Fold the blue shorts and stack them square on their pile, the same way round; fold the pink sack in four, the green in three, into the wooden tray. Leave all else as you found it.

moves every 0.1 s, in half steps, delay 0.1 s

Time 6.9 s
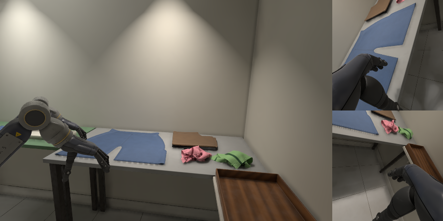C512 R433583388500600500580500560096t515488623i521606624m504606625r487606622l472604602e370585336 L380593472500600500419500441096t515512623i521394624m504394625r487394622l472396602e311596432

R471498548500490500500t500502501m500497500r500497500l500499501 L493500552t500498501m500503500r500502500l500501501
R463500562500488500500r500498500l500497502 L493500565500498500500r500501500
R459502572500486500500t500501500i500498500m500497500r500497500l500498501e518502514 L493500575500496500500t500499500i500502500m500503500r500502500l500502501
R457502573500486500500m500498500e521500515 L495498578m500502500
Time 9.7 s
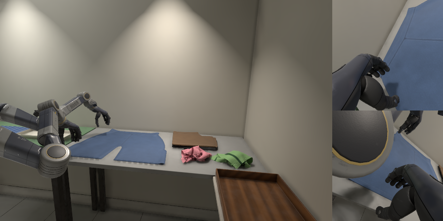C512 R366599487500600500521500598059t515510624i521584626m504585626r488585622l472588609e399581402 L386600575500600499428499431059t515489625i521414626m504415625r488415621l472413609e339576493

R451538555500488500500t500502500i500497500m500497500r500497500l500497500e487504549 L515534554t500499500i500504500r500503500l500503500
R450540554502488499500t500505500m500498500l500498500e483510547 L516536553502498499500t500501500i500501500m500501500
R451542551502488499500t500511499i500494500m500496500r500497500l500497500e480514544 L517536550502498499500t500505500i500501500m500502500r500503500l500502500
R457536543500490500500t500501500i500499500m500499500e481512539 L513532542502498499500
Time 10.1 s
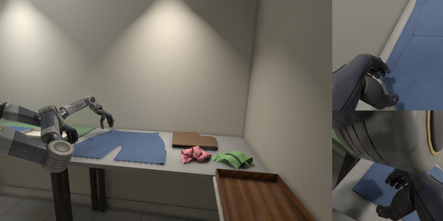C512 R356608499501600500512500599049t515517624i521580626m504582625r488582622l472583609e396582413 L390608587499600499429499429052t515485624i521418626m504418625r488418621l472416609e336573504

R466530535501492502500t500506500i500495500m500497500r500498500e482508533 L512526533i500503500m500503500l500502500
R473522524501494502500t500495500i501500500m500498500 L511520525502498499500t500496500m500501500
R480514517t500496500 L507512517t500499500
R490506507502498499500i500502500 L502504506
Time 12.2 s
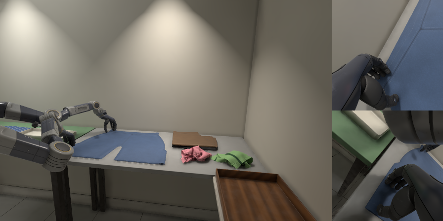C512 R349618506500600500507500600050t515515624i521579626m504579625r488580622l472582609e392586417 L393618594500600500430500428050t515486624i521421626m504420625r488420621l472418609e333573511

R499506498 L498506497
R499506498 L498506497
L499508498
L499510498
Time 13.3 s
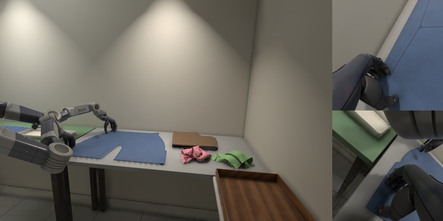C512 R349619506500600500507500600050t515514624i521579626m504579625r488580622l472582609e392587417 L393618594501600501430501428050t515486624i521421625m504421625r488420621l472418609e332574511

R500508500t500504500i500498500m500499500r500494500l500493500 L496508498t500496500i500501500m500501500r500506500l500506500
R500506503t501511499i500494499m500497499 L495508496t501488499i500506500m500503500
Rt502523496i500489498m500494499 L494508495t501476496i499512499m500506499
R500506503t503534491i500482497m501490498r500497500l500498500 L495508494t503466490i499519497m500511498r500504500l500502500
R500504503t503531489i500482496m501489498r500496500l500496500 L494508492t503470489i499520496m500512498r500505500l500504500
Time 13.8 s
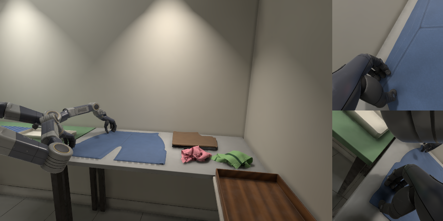C512 R349619507500600500507500600011t517542619i521565623m504570623r488573622l472575609e391587418 L392619594501600501430501428009t517457618i520435624m504430623r488427621l472425609e333574510

R498504501t502517494m500490499r500493500l500493500 L494508492t501486495m500509499r499508500l500507500
R498504501t500503500i500493499r500492500l500492500 L492506493t497523508i501493502m500498502r499502500l500502500
R499498498t500498502i500495500m500497501r500493500l501493500 L499498498500500500500i501488503m500495503
Rt500500502i500495500m500497501r500494500l501495500 Lt498521506i501487503m500494503
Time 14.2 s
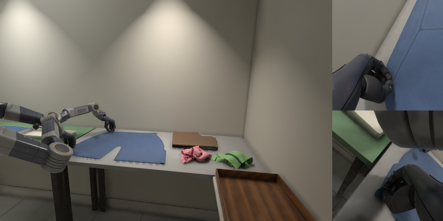C512 R349619507500600500507500600004t517544619i521562624m504564623r488565622l472566609e391587418 L392619593501600501430501428019t515468623i521435624m504433624r487431621l472428609e333575509

Rt500502500i499494499m500496500r500496500l500496500 Li501491503
Rt500504499i499493498r500496500l500497500 Lm500496502
R499502498t500505498m500496499l500497500 Lt500503501i500495501
Rt500505499r500498500 Lt500501500m499498501
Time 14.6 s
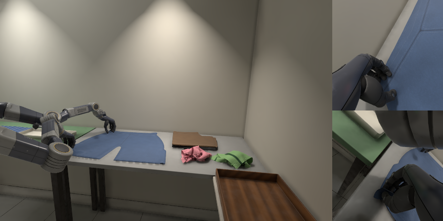C512 R349619507500600500507500600003t516543620i520561624m504561624r488560622l472561609e391587418 L392618593501600501430502428032t515476624i521429626m504429626r487430621l472428609e333575509

Rt500500501i500496499m500498500
Rt500497502i500497500r500498500l500499500 Li500497500m499499500
Rt501505499i500493499m500497500l500499500 L498504497t500501500m500498500r500499500
Rt502518492i500486496m500493498r500498500l500498500 L498500497
Rt503526486i499482493m501491497r500498500l500498500 L496496498500500500500t500506500i500492499m500493500r500494500l500494500
Rt503526486i499482493m501491497r500498500l500498500 L496498498500500497500m500492500
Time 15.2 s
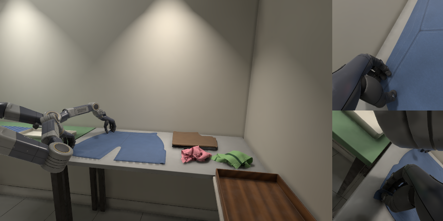C512 R349619507500600500507500600002t516542621i521559625m504559624r488557622l472559609e391587418 L392618593501600501430502428036t515478624i521425626m504427626r487428622l472426609e333575509

L495498496502500496500t500507500i500491499m500491500r500493500l500493500
Rt504526486i500481493m500491497r500498500l500498500 L496498495t500507500i500496500m500491499r500494500l501494500
Ri500480492 L498498494i500499500m500492499
Rt504527485m500491496r500498500l500498500 L498500497i500502500m500499500l500498500
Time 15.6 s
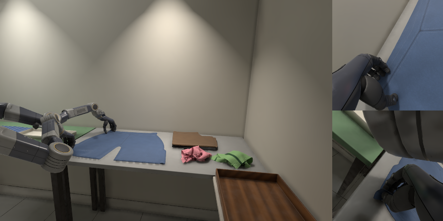C512 R349619507500600500507500600001t516543622i521559625m504558625r488556622l472557609e391587418 L392618593503600502430503428054t514486624i521418625m504416625r487420621l473418609e333576507

Rt503528485i499480492m500491496r500498499 Lm500503500
Lm500504500
hold
Ri497479492m501490496r500498500l500499500
hold
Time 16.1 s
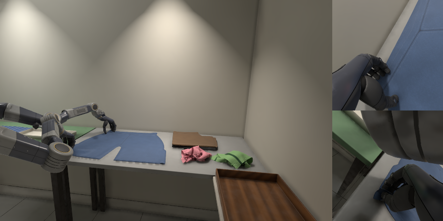C512 R349619507500600500507500600001t516543622i521560625m504557624r488554622l472555609e391587418 L392618593503600502430503428052t515487624i521420625m504419625r487420621l472417609e333576507

L499502498t501500500
Rt504529485i502478491 L499506498
Rl500499500 L499510498t501500501
Rt505529484r500499500 L499514498
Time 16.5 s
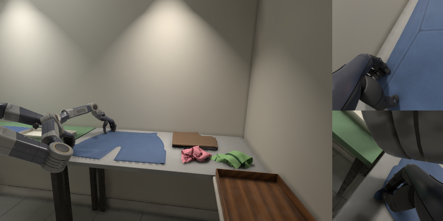C512 R349619507500600500507500600000t515543622i517560625m504557625r488553622l472554609e391587418 L392618593503600502430504428053t515487624i521420625m504419625r487420621l472417609e333576508

Rm500490496 Lt501499501m500501501
hold
hold
Rt505529484i503477491 L499512496t501499500
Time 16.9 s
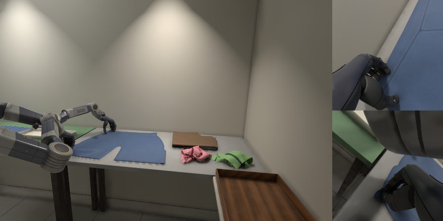C512 R349619507500600500507500600000t515543622i518560626m504557625r488553622l472554609e391587418 L392618593502600502430503428052t515487625i521420625m504419626r487420621l472417609e333576508

Rr500499499
Lt501499500
Rr500498500 Lm501500499
hold
hold
Rm501490495
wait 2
Lm499501500
Lt501497499i500501500m499500500r500504500l500505500
L498512497t501489499i500505500m500502500r500505500
Lt502477496i500511499m500505499
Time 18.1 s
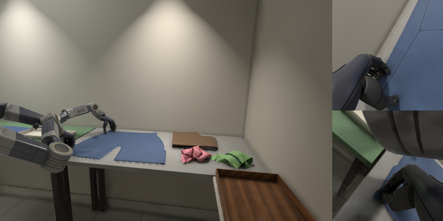C512 R349618507500600500507500600000t516543622i519560626m504557625r488552622l472554609e391587418 L392618593502600502430503428052t515487624i521420625m504420625r487422622l472420609e333576508

L498510497t503465491i500518497m500509498r500503500l500502500
L498510497t503465489i499519496m500511498r500504500l500504500
L496510495t502480493m500510499r500506500l500507500
L495508494t500497500i500508499m500507500r500508500l500509500
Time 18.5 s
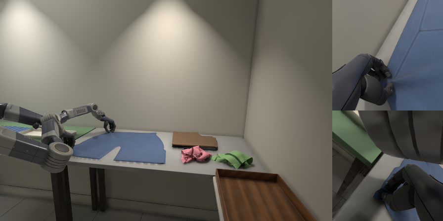C512 R349619507500600500507500600000t516543622i519560626m504557625r488552622l472554609e391587418 L392619593503600502430504428002t518452616i520438622m504430623r487427621l472425609e333577507

L494508495t499507505i500503501m500504501r500508500l500508500
L494510495t499508505i500501501
L494512495t498511505i500497502m500499502r500501500l501500500
L494514495t498513504i500495502m500499502
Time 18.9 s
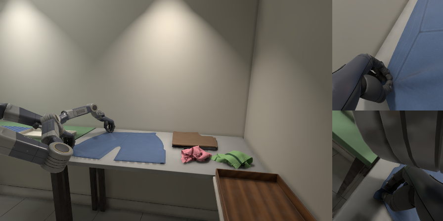C512 R349618507500600500507500600000t516543622i519560626m504557625r488552622l472554609e391587418 L391619592503600503430505428005t517458620i520440623m504435623r487436622l472434609e333578506

Ri501477490 Lt499513504i500494502r500498500l500498500
L494516495t499508502i500495501r501502500l500502500
Lt500501501i500499501r500504500l500504500
Rt503530483 L494518495t501493498i500504499m500501499r500504500l500504500
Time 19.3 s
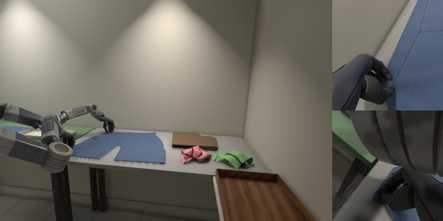C512 R349618507500600500507500600000t517543622i524559626m504557625r488552622l472554609e391587418 L391619592504600503430505428014t515465623i520438624m504434625r488435622l472434609e333578506

Lt502483494i500509498m500504499
L494516495t503473487i500515494m500507497l500501500
L494516492t503477488i500515495m500507498r500501500l500501500
L494514492t502484491i499513495m500506498r500502500l500502500
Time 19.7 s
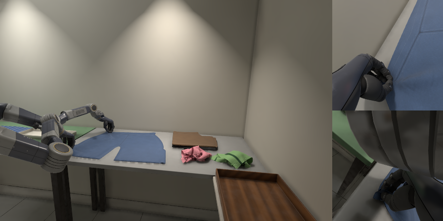C512 R349619507500600500507500600000t517543622i524559626m504557625r488551622l472554609e391587418 L390619592504600503431505428000t516448617i521442623m504440622r487439621l472437609e333579505

L494514492t503486493r500502500l500502500
Rl500499500 L494516492t502491496i499512496m500502500r500503500l500502500
Lt499513508i500494502m500498504r500505500l500505500
Lt499512508r500505500l500505500
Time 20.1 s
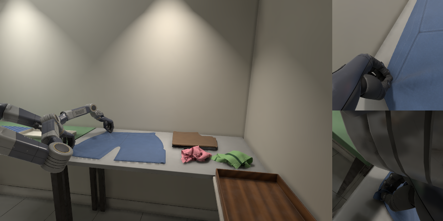C512 R349618507500600500507500600000t517543622i524559626m504557625r488551622l472553609e391587418 L390619591504600503431505428000t515447617i521441624m504442622r487441622l472439609e333579505

L495516494t500509505m500501502r500505500l500506500
Lt500501502m500502501r500505500l500506500
Lt500500502m500503501r500505500l500506500
Lm500503501r500506500l501505500
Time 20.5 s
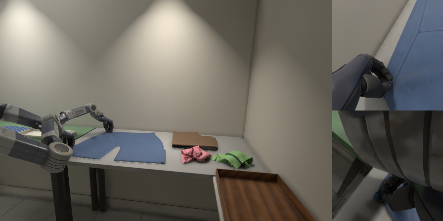C512 R349618507500600500507500600000t517543622i524559626m504557625r488551622l472553609e391587418 L390619591504600503430505428000t515453624i520439625m504443625r487449622l472448610e333579504

L495516496t500499501m500504501
Lt501490496i500506499m500504499r500497500l501496500
Lt503476489i500514496m501508497
Lt505465480i500520493m501511495r500496500
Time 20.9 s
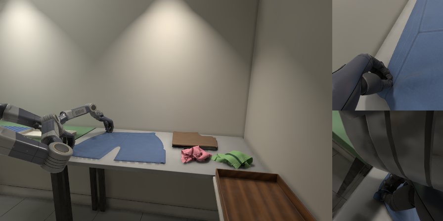C512 R349619507500600500507500600000t517543622i524559626m504557625r488551622l472553609e391587418 L390619591503600503430505428000t515448623i521440625m504446625r487449622l473447609e333579504

Li499519492r500499500
Lt505470482
Ll500501500
hold
L497500500500500500500t505473484i499518493
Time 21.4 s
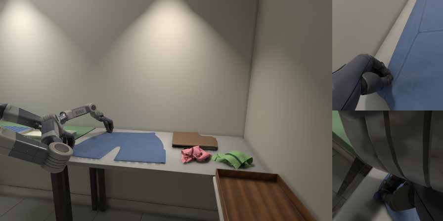C512 R349618507500600500507500600000t517543622i524559626m504557625r488551622l472553609e391587418 L390619591504600503430505428000t514445622i521440625m504447625r487448622l473446610e333579504

L497500500498500501500t503487493i499514496m500505498r500498500l500498500
L498500497t501509501i499505499m500498500r500494500l500495500
L496492495t501515502i499501500m500494501r500493500
L498488497500500503500t500517502i500502500m500495501l500495500
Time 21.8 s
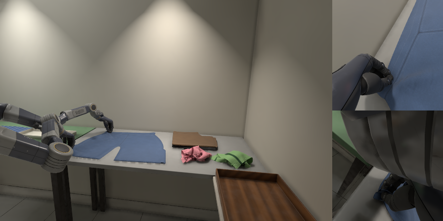C512 R349619507500600500507500600000t517543622i524559626m504557625r488551622l472553609e391587418 L390618591503600503430504428000t515450622i521441625m504446624r487444622l473443610e334579504

L500490500500504503500t500516502i500497500m500493501r500495500l500494500
L500494500501508502500m500496500l500494500
L500498500501512502500t500507500i500495500m500495500r500495500l500494500
L500498500504518502500t500505500i500495500m500496500r500495500l500495500
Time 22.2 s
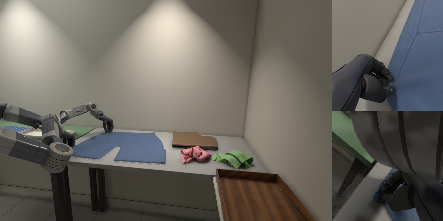C512 R349619507500600500507500600000t517543622i524559626m504557625r488551622l472553609e391587418 L390617591501600503427503431014t515467625i521439625m504439625r487438622l473436610e333578506

L500498497505524504500t500505500i500495500m500495500r500495500l500495500
L502498496505528504500t500505500i500495500m500495500r500495500l500495500
L502498499505530504500t500505500i500496500m500496500r500496500l500496500
L502498499507532502500t500505500i500495500m500495500r500495500l500495500
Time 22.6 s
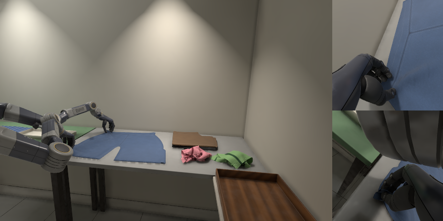C512 R349619507500600500507500600000t517543622i524559626m504557625r488551622l472553609e391587418 L390617591499600506416503446026t515474624i521432625m504432625r487432622l473430610e332577508

L502498499507532502500t500504500
L502498499507532502500t500505500i500495500m500495500r500495500l500495500
L502498499507532502500
L500500497507532500500t500505500i500495500m500495500r500496500l500495500
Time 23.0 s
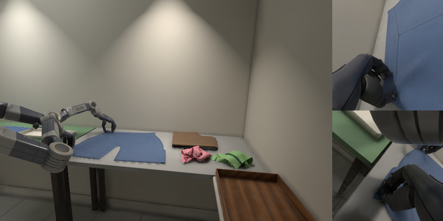C512 R349619507500600500507500600000t517543622i524559626m504557625r488551622l472553609e391587418 L391616591499599512404503472038t515480624i521426625m504426626r487426622l473424610e331575513

L502500496507530500500i500497500
L502498499506526501500t500505500i500496500m500496500r500496500l500496500
L502498499506522501500i500497500
L499498498504518499500t500505500i500495500m500496500r500495500l500496500
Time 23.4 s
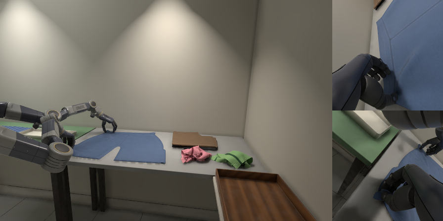C512 R349619507500600500507500600000t517543622i524559626m504557625r488551622l472553609e391587418 L392616591502599516401503490047t515484624i521422625m504422626r487422622l472419610e329573516

L498500497502512499500
L499498498500506500500i500498500
hold
L499498498
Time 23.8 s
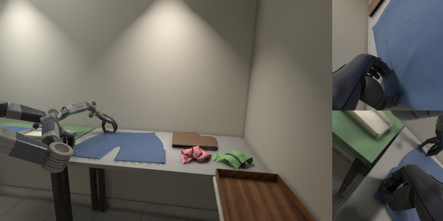C512 R349619507500600500507500600000t517543622i524559626m504557625r488551622l472553609e391587418 L392616591503598517400503498054t514488624i521418625m504419626r487418622l472416610e329572518

L499498498502500499500
hold
hold
L499502498
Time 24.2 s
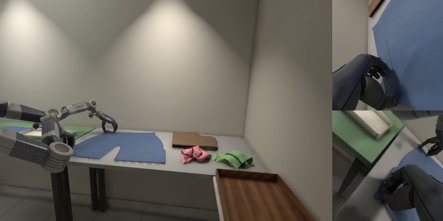C512 R349619507500600500507500600000t517543622i524559626m504557625r488551622l472553609e391587418 L392616591503598518400504498054t514488624i521418625m504419626r487418622l472416610e329572517

L500508497
L503514498
L503516498
L502514499
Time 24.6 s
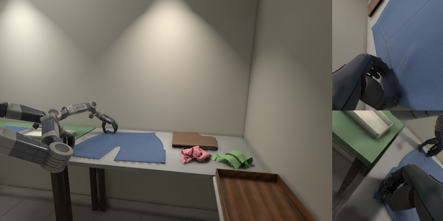C512 R349618507500600500507500600000t517543622i524559626m504557625r488551622l472553609e391587418 L393618591503598518400504498055t514489624i521419625m504419626r487418622l472416610e328573518

L502514499t501499500
L499512498
L499510498
Li500499500
hold
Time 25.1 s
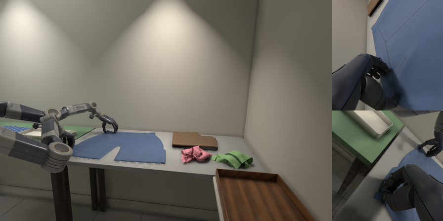C512 R349619507500600500507500600000t516543622i524558626m504557625r488551622l472553609e391587418 L393618591503598518400504498056t515489624i521418625m504419626r487418622l472416610e328572518

Lt502498500i500498500
hold
L500508497t502497501
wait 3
Li500499501
Lt501497500i500501501m500502500r500502500
Lt501494499i500503500r500506500l500506500
Lt501484498i500508499m500505499
Lt502475495i500514498m500507498r500505500l500506499
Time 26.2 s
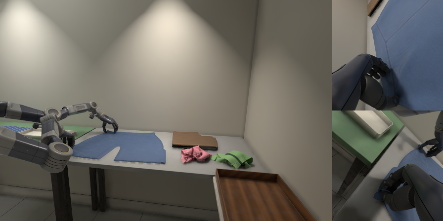C512 R349619507500600500507500600000t517543622i524558626m504557625r488551622l472553609e391587418 L393618591503598518400504498051t515486624i521419626m504420626r487422622l472420610e328572518

Lt502481497m500507499r500505500l500505499
L498508497i500511499m500507500r500507500l500506500
L499508498t500501501i500506500r500507500l500507500
L499510498t499505502m500504500r500507500l500507500
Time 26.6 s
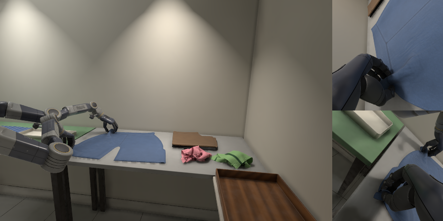C512 R349619507500600500507500600000t517543622i524558626m504557625r488551622l472553609e391587418 L394619591504598518400505498021t516466621i521430624m504429624r487429622l472427609e328572518

L496510498t499506502r500505500l500505500
Lt499505501r500504500l500503500
Lm500501501l500502500
Lt500503501i500501501m500500501r501500500l500500501
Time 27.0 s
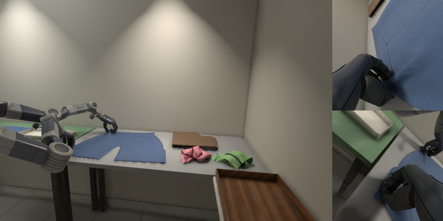C512 R349619507500600500507500600000t517543622i524558626m504557625r488551622l472553609e391587418 L394619591504598518400505498025t515472623i521431625m504432625r487436622l472434609e328572518

L496510498t500506501i500498500m500497500r500494500l500495500
Lt500508501i500496500m500494500r500490500l500490500
L497512500t500508501i500495500r500491500
Lt500507501i501495501l500495500
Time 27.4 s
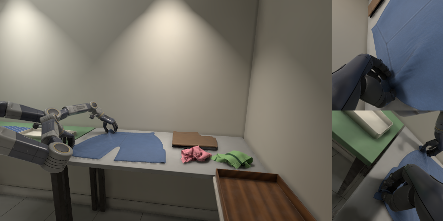C512 R349619507500600500507500600000t517543622i524558626m504557625r488551622l472553609e391587418 L394619591504598518400505498033t515476624i520429625m504427625r487427622l472425609e328572519

Lt500507501i501495501
L498510497t501507501i501495501
Lt501504501i500498501m500502500r500502500l500501500
Lt501497500i500501500m500501500r500506500l500506500
